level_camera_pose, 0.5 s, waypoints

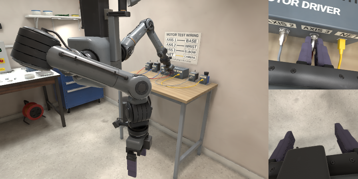R 11 456 463, 0 100 0, -37 0 -93, 94. L 387 442 1636, 50 73 46, 67 0 -74, 13. Base. Camera 497, 0 36 93, 100 0 0
R503614366500600500463500407094 L597611659550573546567500426013 B500500500

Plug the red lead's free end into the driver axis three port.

L599609661552571547567500426000
